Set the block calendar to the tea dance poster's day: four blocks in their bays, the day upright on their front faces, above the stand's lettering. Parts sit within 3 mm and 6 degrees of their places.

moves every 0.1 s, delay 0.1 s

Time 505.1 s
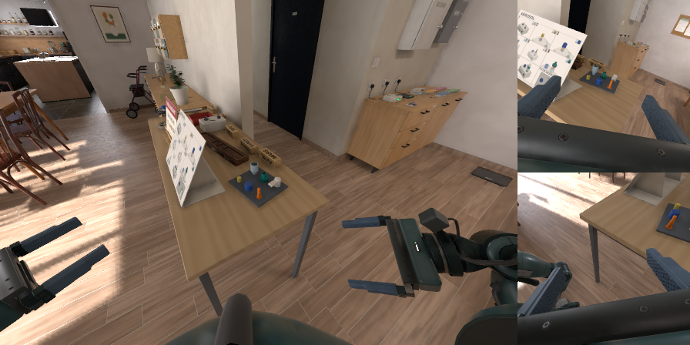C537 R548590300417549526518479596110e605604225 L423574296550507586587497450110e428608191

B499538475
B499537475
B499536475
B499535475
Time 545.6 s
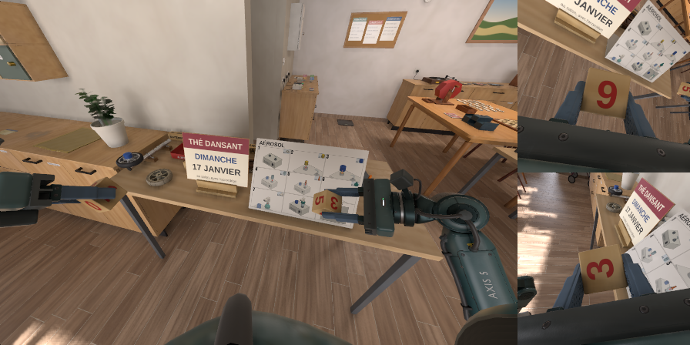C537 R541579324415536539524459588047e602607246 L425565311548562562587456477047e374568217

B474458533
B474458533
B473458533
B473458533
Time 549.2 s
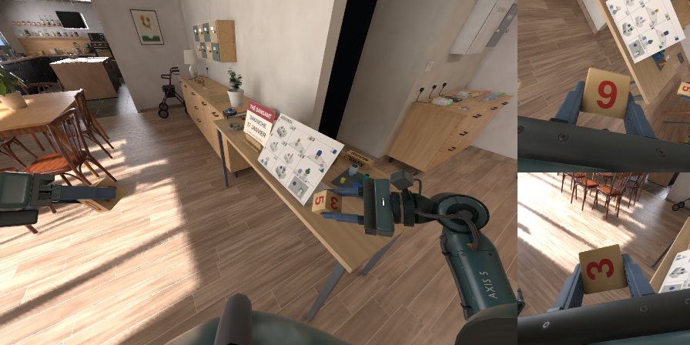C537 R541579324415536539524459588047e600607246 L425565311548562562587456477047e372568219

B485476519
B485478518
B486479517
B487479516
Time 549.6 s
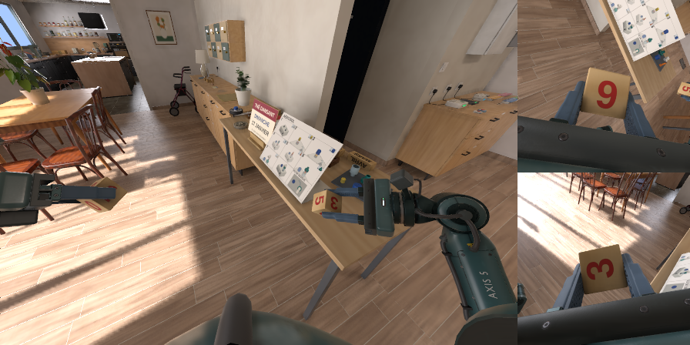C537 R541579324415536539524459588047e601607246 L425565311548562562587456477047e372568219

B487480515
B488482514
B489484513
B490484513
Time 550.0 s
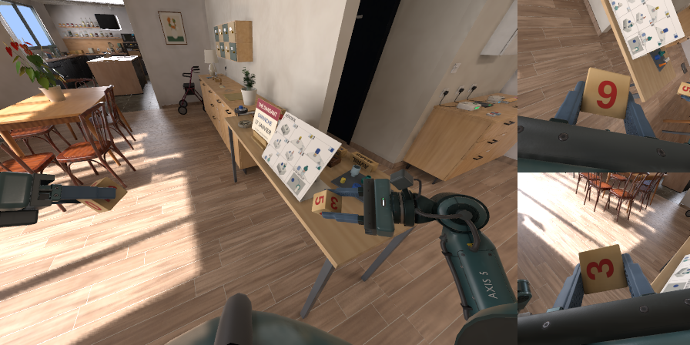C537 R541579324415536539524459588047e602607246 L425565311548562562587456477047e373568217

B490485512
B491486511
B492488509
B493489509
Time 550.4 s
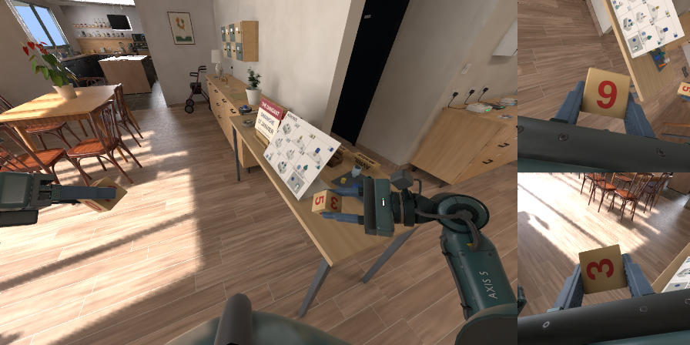C537 R541579324415536539524459588047e601607246 L425565311548562562587456477047e373568217

B493490508
B494492507
B495493505
B496494505
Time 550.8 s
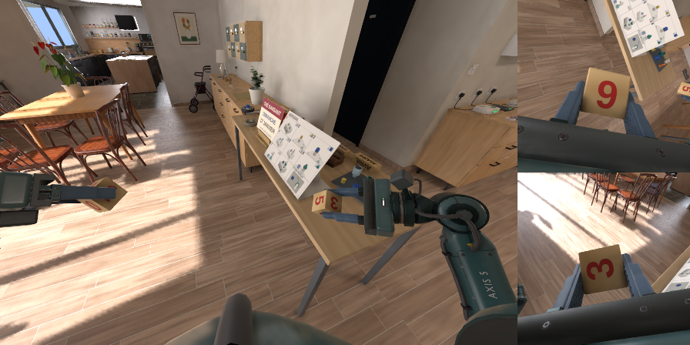C537 R541579324415536539524459588047e602607246 L425565311548562562587456477047e373568217

B497495504
B498497503
B499498501
hold
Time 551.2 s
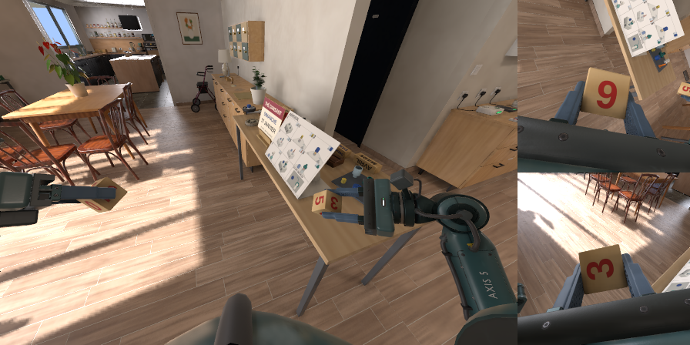C537 R541579324415536539524459588047e602607246 L425565311548562562587456477047e373568217

hold
B500498501
B499497501
B499496501
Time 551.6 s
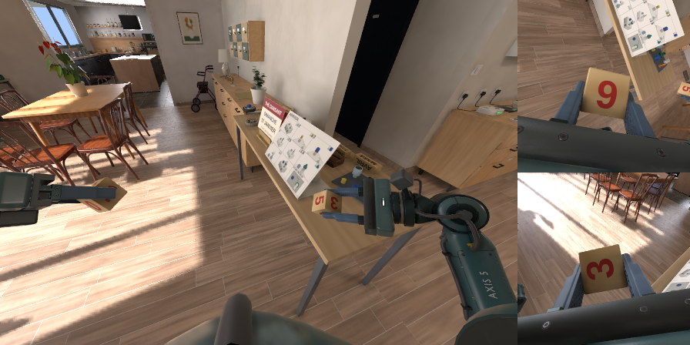C537 R541579324415536539524459588047e602607246 L425565311548562562587456477047e374568217

B500495501
B500494501
B500493502
B500492502
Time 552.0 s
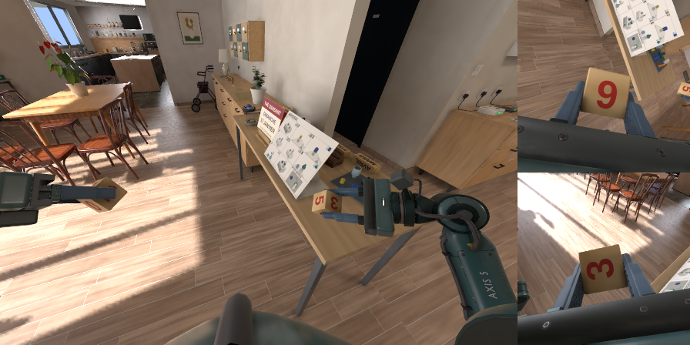C537 R541579324415536539524459588047e602607246 L425565311548562562587456477047e373568217

B500491502
B500490502
B500489503
B500488503
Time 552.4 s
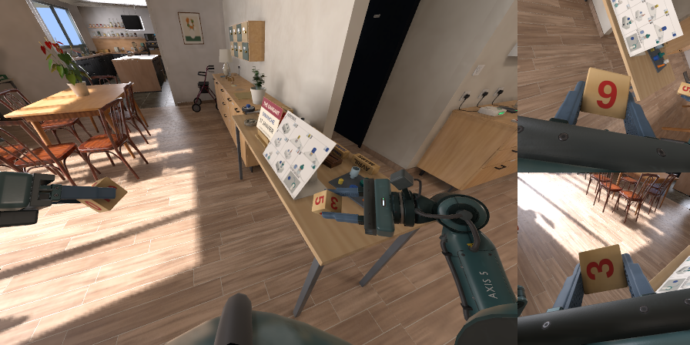C537 R541579324415536539524459588047e601607246 L425565311548562562587456477047e373568217

B500486503
B500485503
B500484503
B500484504
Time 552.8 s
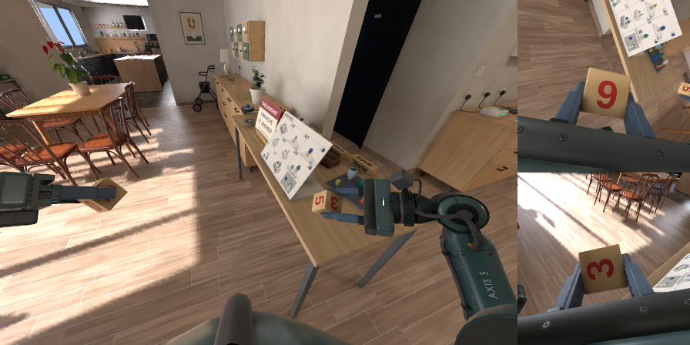C537 R541579324415536539524459588047e602607246 L425565311548562562587456477047e373568217

B500483504
B499481504
B499480504
B500480505
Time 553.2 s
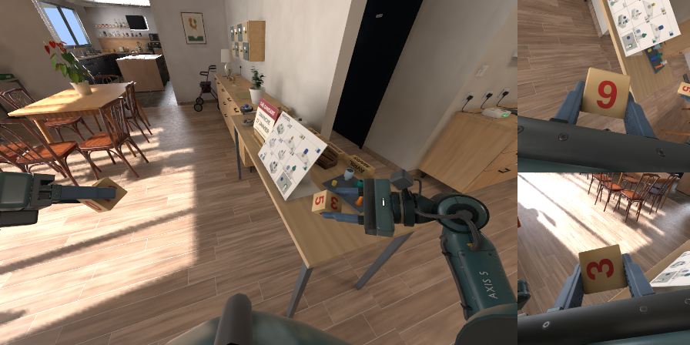C537 R541579324415536539524459588047e602607246 L425565311548562562587456477047e373568217

B500479505
B500477505
B500476505
B500476505
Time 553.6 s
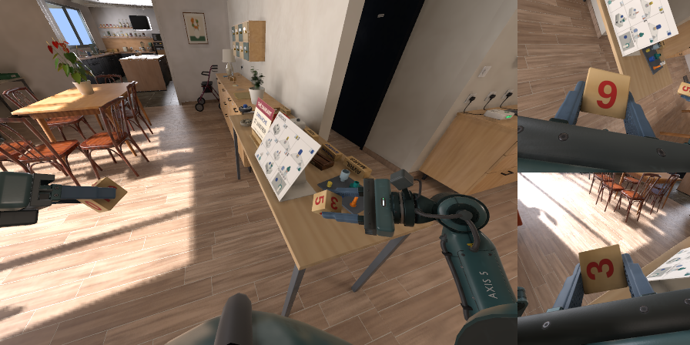C537 R540579324415536539524459588047e601607246 L425565311548562562587456477047e373568217

B500475506
B500474506
B500473506
B500472506
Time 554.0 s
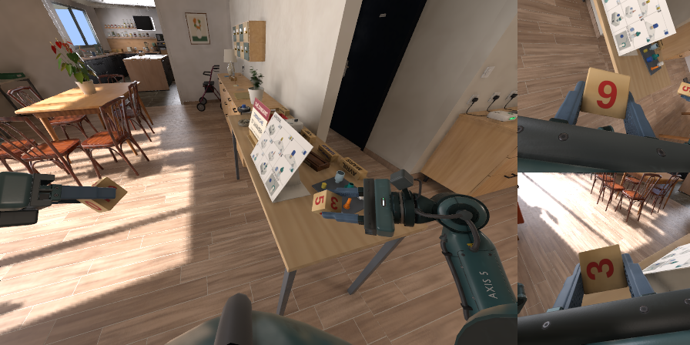C537 R541579324415536539524459588047e602607246 L425565311548562562587456477047e373568217

B499472506
B499471507
B500470507
B500469507
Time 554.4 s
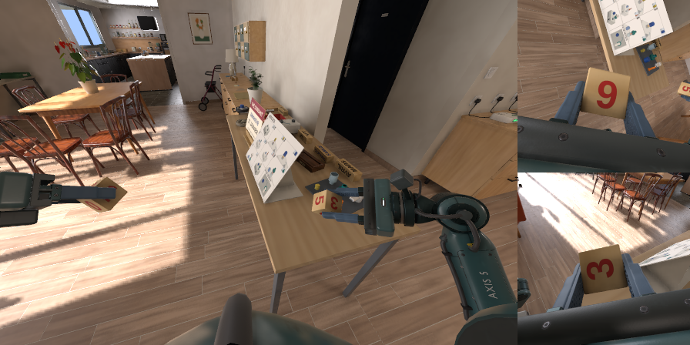C537 R541579324415536539524459588047e602607246 L425565311548562562587456477047e374568217

B500468507
B500468507
B500467507
B500466508
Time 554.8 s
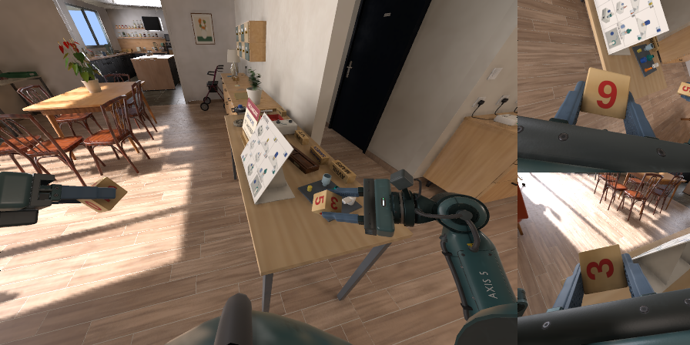C537 R541579324415536539524459588047e602607246 L425565311548562562587456477047e373568217

B500466508
B500465508
B500464508
B499464508
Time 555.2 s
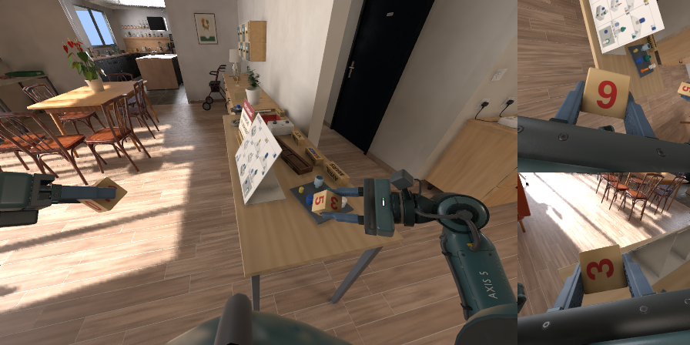C537 R541579324415536539524459588047e600607246 L425565311548562562587456477047e371568217

B499463508
B500463508
B500462509
B500462509
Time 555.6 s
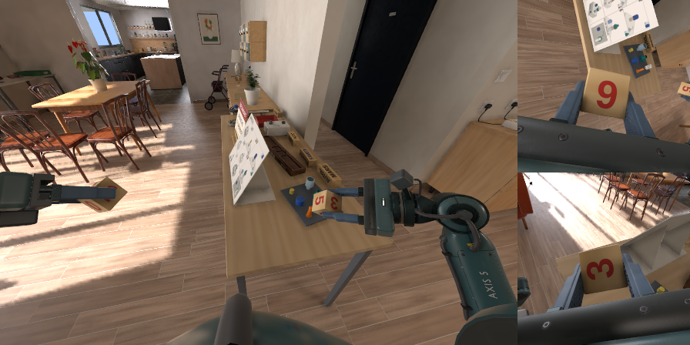C537 R541579324415536539524459588047e602607246 L425565311548562562587456477047e374568217

B500461508
B500461508
B500460509
B500460509
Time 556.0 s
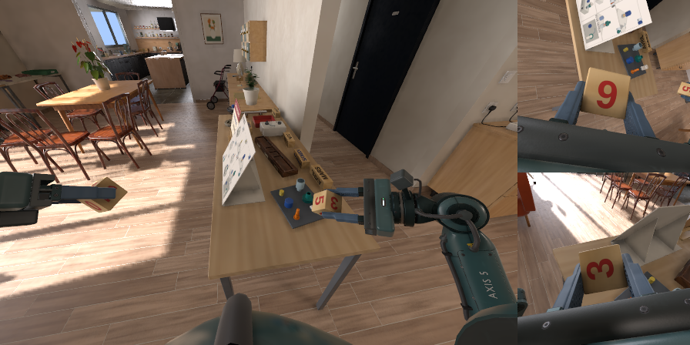C537 R541579324415536539524459588047e599607245 L425565311548562562587456477047e371568217

B500460509
B500460509
B500460509
B499459509
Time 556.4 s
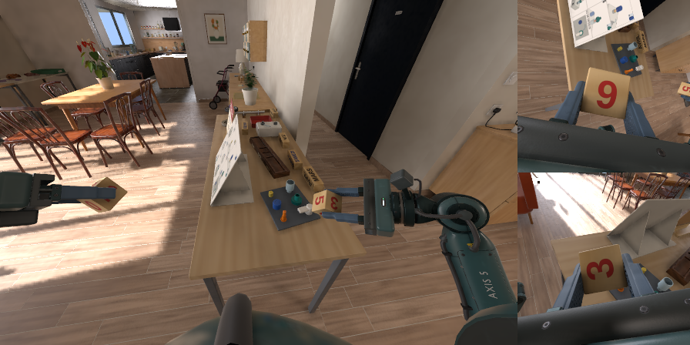C537 R541579324415536539524459588047e602607246 L425565311548562562587456477047e373568217

B499458510
B500459510
B500459509
B500459509
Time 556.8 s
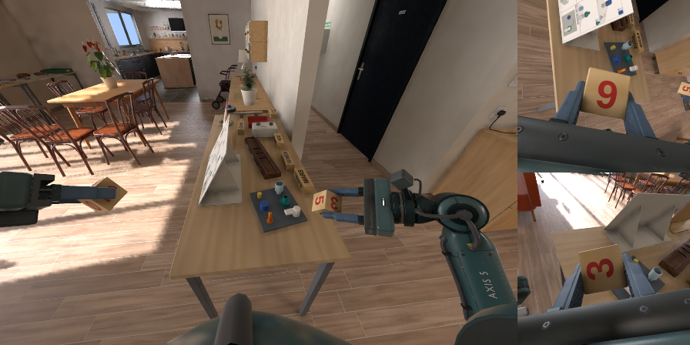C537 R541579324415536539524459588047e602607246 L425565311548562562587456477047e373568217

B500458509
B500458509
B500458509
B500458510
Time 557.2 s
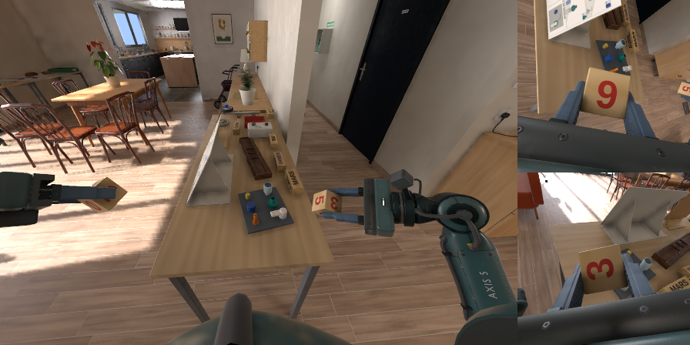C537 R541579324415536539524459588047e602607246 L425565311548562562587456477047e373568217

B500458510
B500458509
B500458509
B499459509
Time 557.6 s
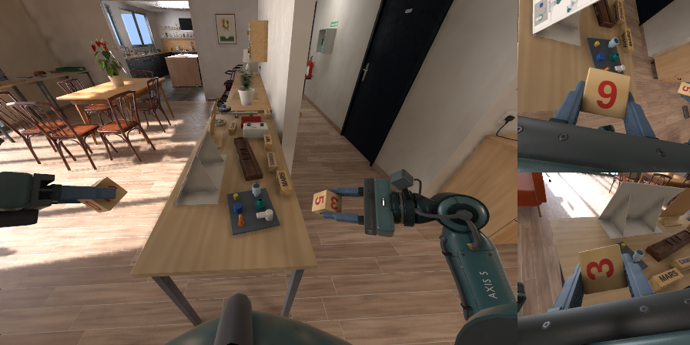C537 R541579324415536539524459588047e599607245 L425565311548562562587456477047e371568217

B499459509
B500459509
B500459510
B500459510
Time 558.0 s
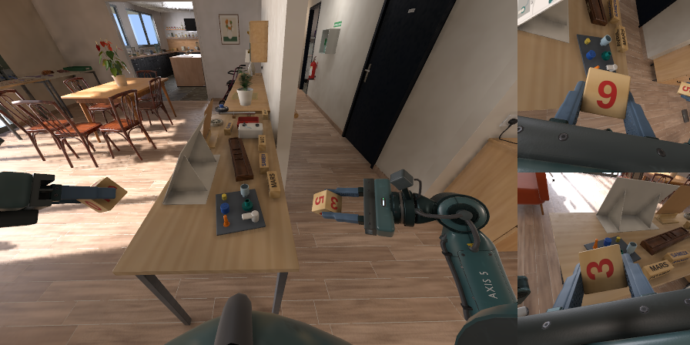C537 R541579324415536539524459588047e601607246 L425565311548562562587456477047e373568217

B500459509
B500460509
B500460509
B500461509
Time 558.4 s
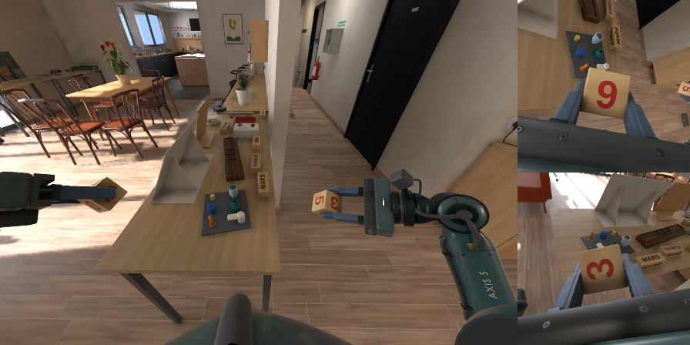C537 R541579324415536539524459588047e602607246 L425565311548562562587456477047e373568217

B500461508
B500462508
B500461509
B499462509
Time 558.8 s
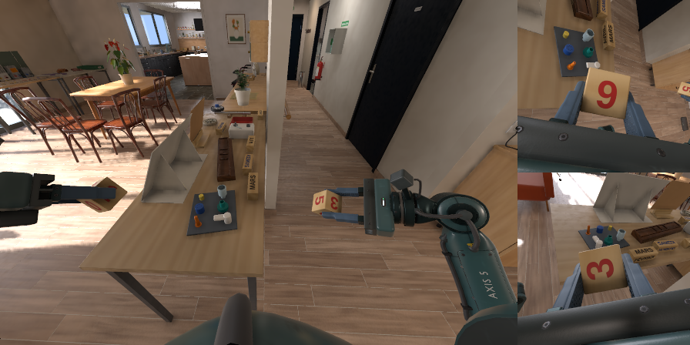C537 R541579324415536539524459588047e600607245 L425565311548562562587456477047e371568217

B499462508
B500463508
B500464508
B500465508
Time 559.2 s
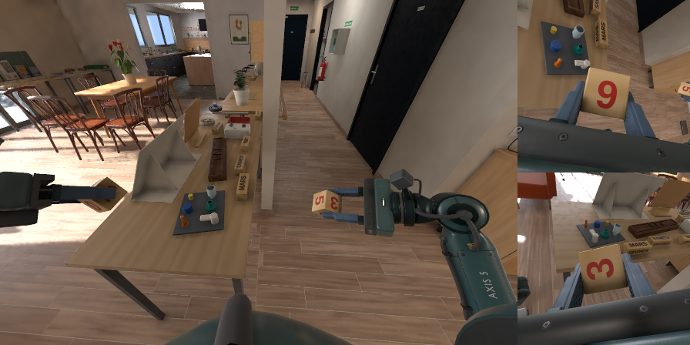C537 R541579324415536539524459588047e600607245 L425565310548562562587456477047e371568217

B500465508
B500466508
B500466508
B500466507
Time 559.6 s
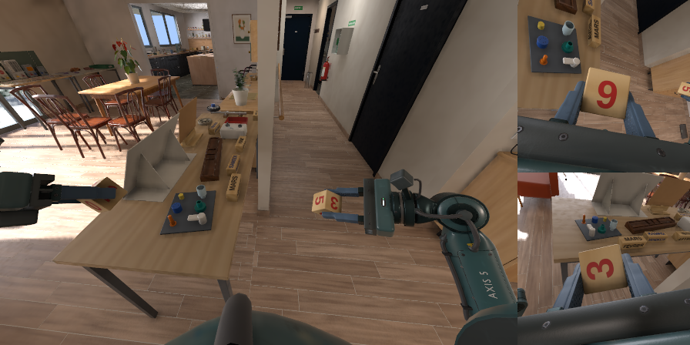C537 R541579324415536539524459588047e600607246 L425565311548562562587456477047e372568217

B500468507
B499469507
B499469507
B500469507
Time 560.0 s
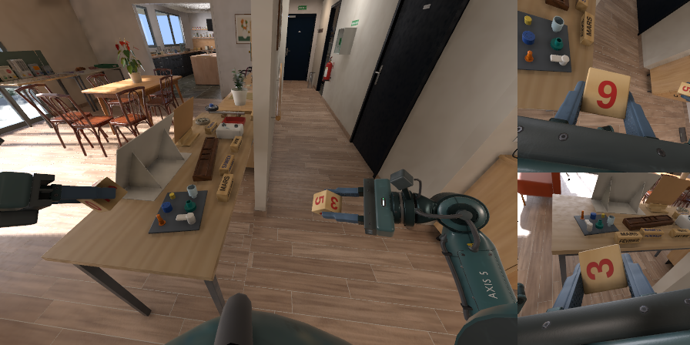C537 R541579324415536539524459588047e602607246 L426565311548562562587456477047e374568217

B500470507
B500471506
B500472506
B500473506
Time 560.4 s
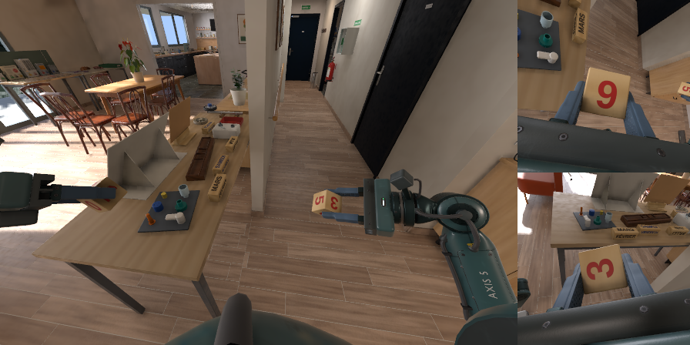C537 R541579324415536539524459588047e602607246 L425565311548562562587456477047e373568217

B500474506
B500475506
B500475506
B500476505
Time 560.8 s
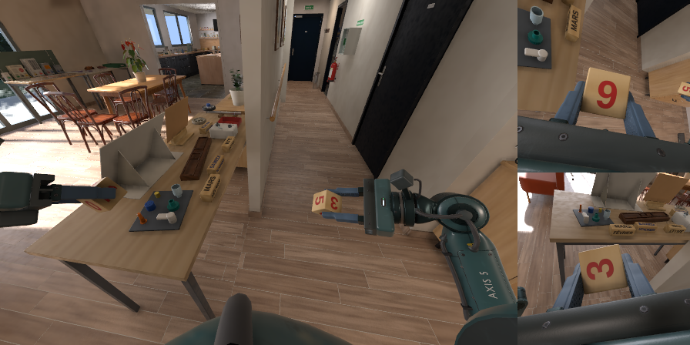C537 R541579324415536539524459588047e602607246 L425565311548562562587456477047e374568217

B500477505
B499478505
B499479505
B500480504
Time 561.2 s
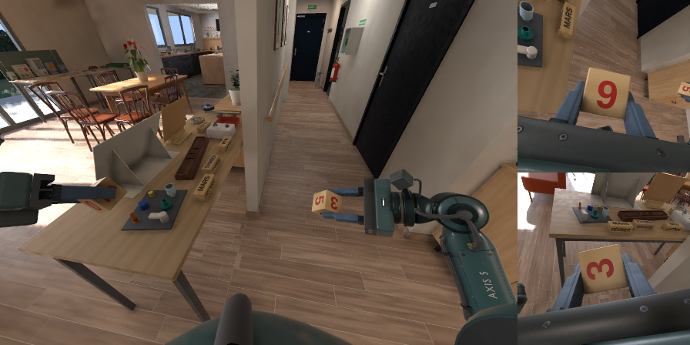C537 R541579324415536539524459588047e602607246 L425565311548562562587456477047e373568217

B500481504
B500482504
B500483504
B500484504
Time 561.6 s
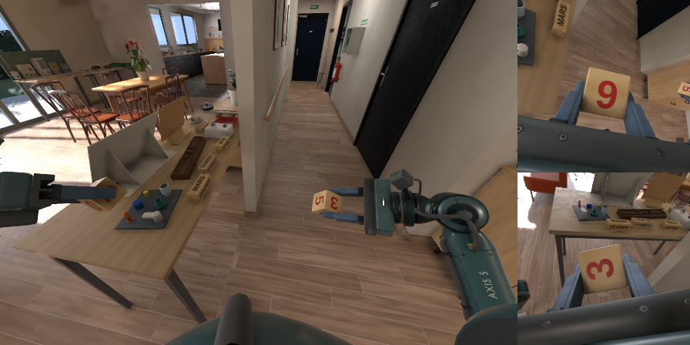C537 R541579324415536539524459588047e601607246 L425565311548562562587456477047e373568217

B500485504
B500486503
B500487502
B500488502
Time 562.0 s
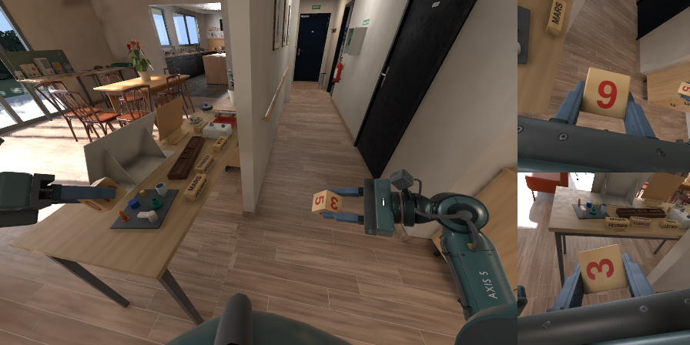C537 R541579324415536539524459588047e602607246 L425565311548562562587456477047e373568217

B500490503
B500491503
B500492502
B500492501
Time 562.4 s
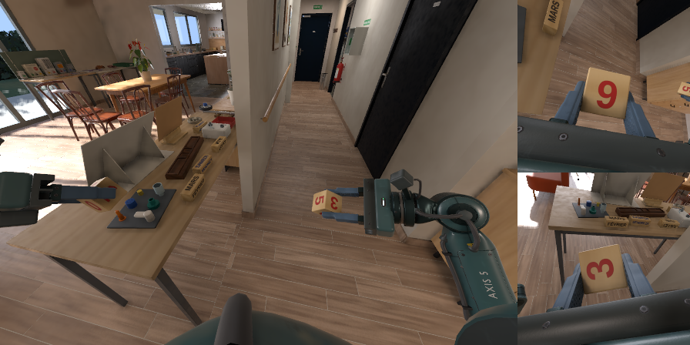C537 R541579324415536539524459588047e602607246 L425565311548562562587456477047e373568217

B499493501
B499495501
B500496501
hold
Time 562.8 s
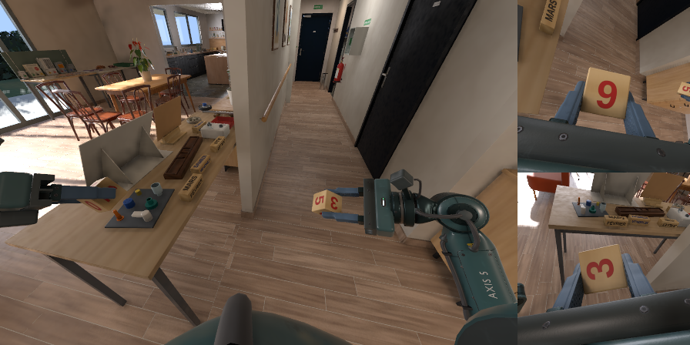C537 R541579324415536539524459588047e601607246 L425565311548562562587456477047e373568217

B500498501
hold
hold
hold
